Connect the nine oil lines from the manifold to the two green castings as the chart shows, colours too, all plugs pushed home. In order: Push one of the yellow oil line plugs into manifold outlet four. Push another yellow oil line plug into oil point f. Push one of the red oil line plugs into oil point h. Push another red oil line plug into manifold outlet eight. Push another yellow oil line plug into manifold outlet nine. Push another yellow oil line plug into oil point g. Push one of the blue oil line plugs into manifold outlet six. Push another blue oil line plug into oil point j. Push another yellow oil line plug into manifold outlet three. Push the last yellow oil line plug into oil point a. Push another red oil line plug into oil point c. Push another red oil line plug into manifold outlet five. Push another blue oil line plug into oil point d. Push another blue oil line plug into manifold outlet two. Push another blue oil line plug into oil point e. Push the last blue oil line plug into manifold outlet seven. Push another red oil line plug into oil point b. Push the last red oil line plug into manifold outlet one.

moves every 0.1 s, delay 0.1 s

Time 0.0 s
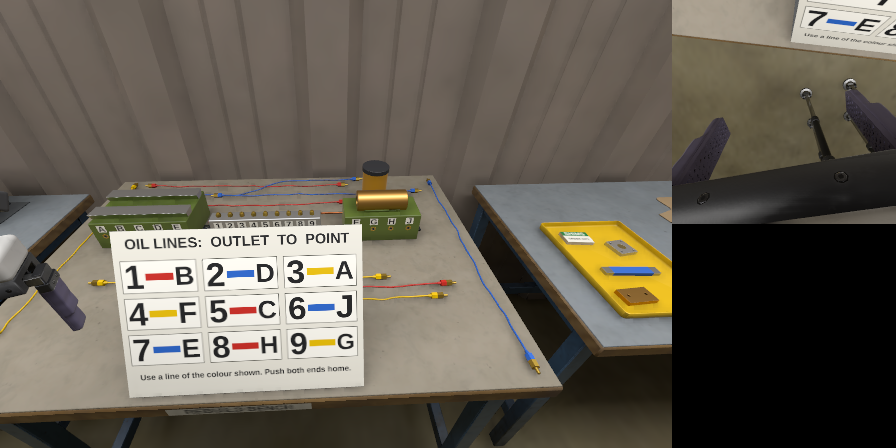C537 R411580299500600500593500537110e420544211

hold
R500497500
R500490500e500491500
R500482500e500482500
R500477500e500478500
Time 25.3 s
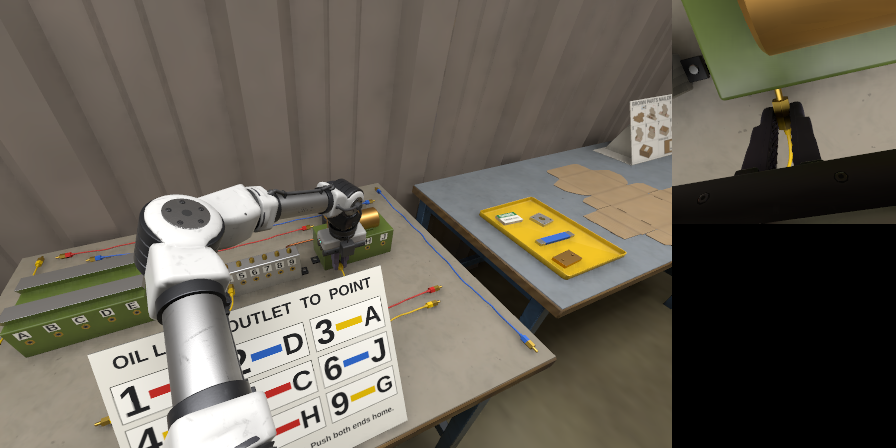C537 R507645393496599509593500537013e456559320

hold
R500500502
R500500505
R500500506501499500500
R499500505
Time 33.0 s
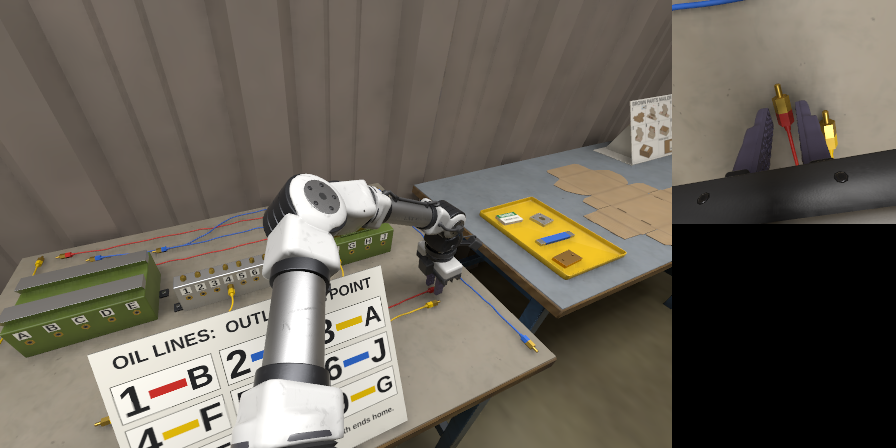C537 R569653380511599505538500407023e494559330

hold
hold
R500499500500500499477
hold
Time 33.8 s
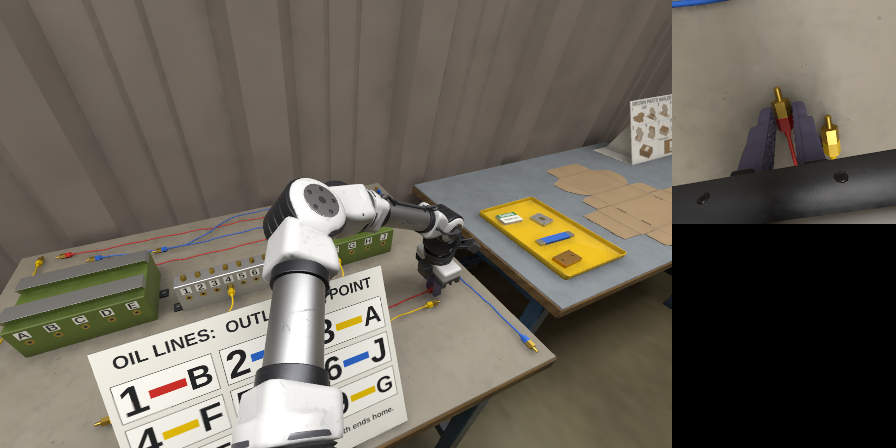C537 R569655380512599505538500407015e494560330

hold
hold
R500488500
R499476500
R498472501500495501500
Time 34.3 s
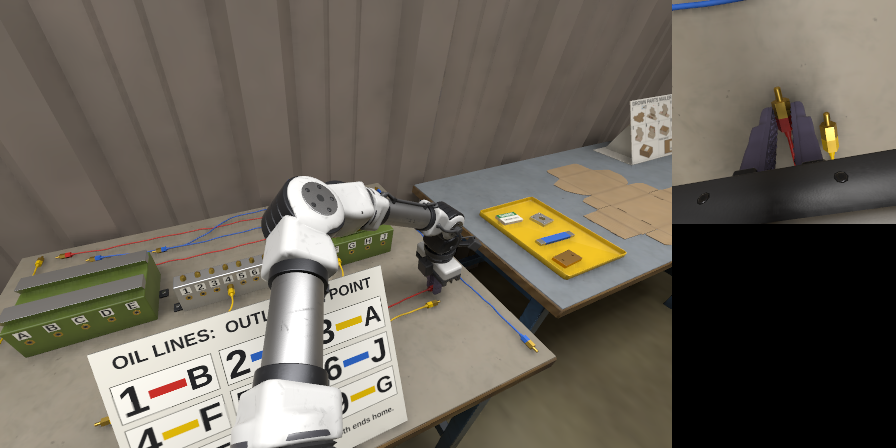C537 R569650380512599505538500407014e493557329

R498475501500490501500e495491497
R497478502499485500500e493494498
R495480503499482500500e492498499
R493480504500481500500
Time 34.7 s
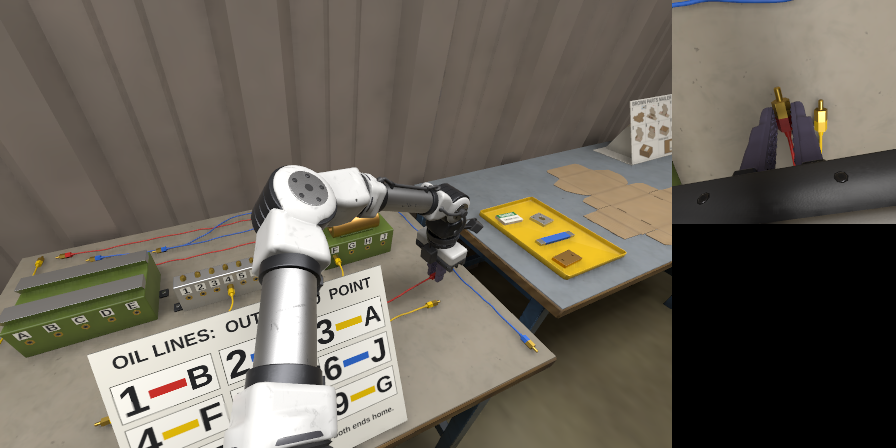C537 R567639381510599507556500417014e490554328

R492482505500481500500e493496498
R490483506500481500500e491498498
R488485506500481500500
R486487507500481500500
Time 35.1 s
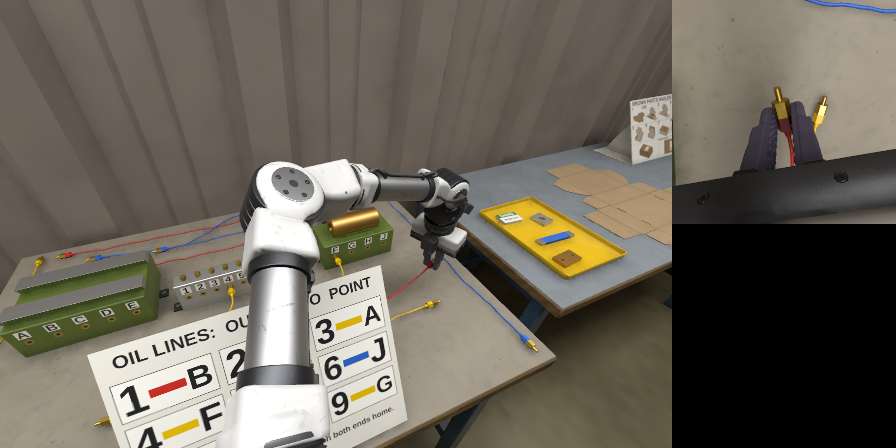C537 R563632383508599509577500437014e486551327

R485489508500481500500e490501499
R483492509500481501500
R482495510499481500500
R482496510499481500500
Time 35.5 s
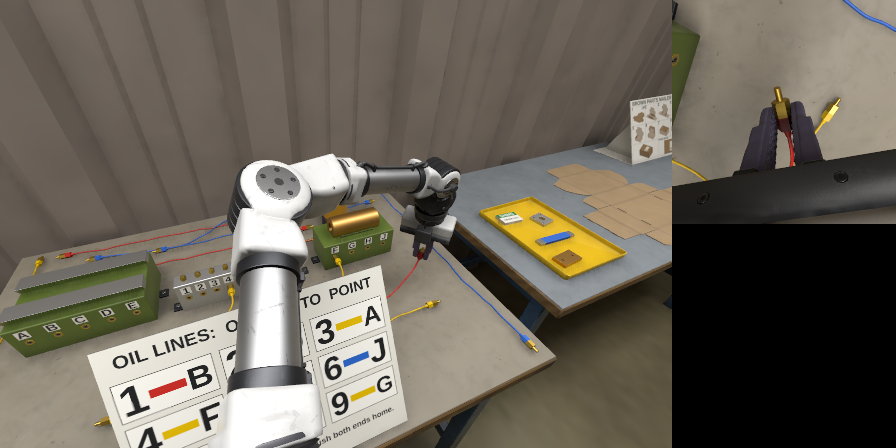C537 R556628387505599511592500461014e483551327

R481498509500481500500
R481500509500481500500
R481501510500481500500e492505500
R481501510500482500500e493506501
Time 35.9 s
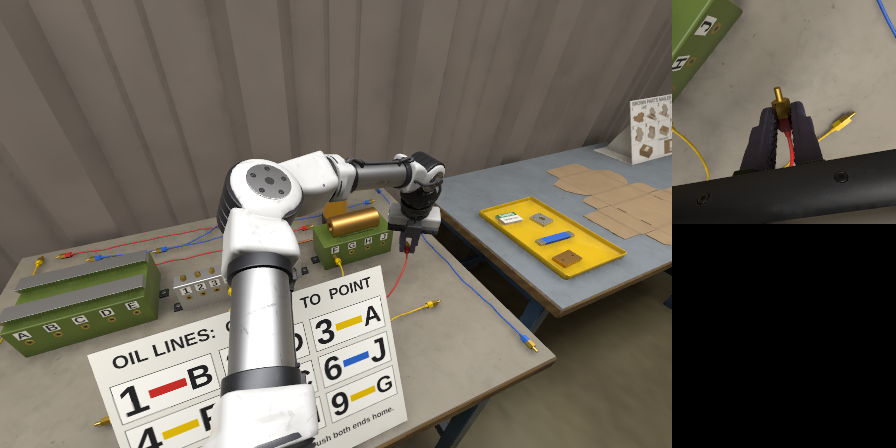C537 R548628391502599511599500490014e480552326

R482502509500482500500
R482503509500481500500
R482504509500481500500
R482505509500481500500
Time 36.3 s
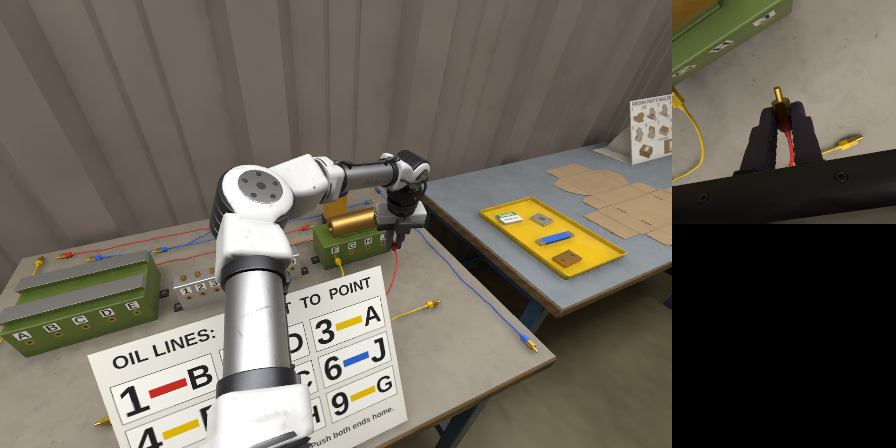C537 R540629395499599511598499518014e477553326

R483509509500482500500
R484517509500487500500e500506502
R486525509500494500500
R489530510500498500500
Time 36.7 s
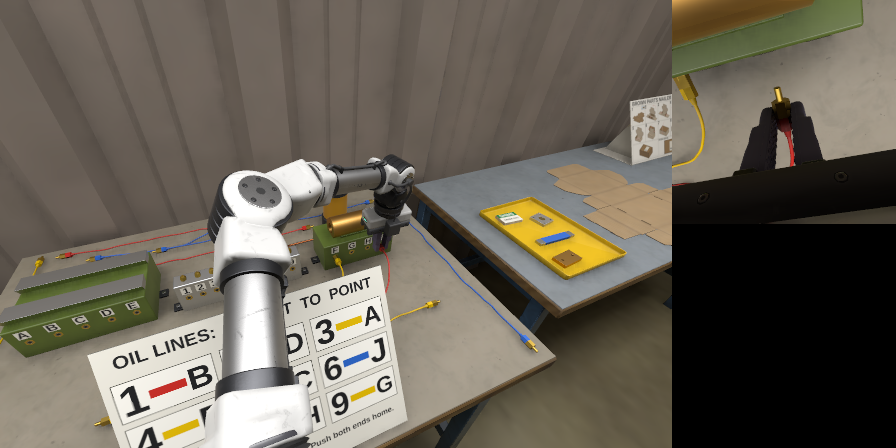C537 R533636399497599510593499536014e477556327

R492531510
R496521507
R499508503
hold
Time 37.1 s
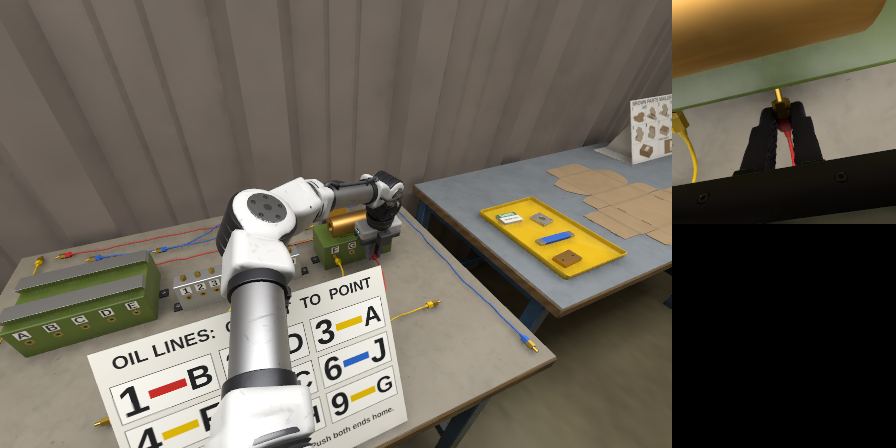C537 R531645402497599510593499537014e477563328

hold
hold
R499500503500499501500
R499499506501499501500
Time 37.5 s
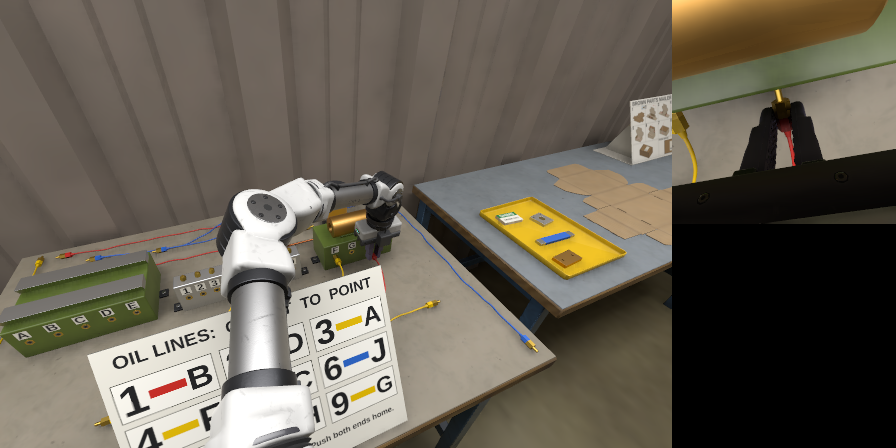C537 R530645403496599510593500537014e478563329

R499500507
R497500508
R497500509
R496500510
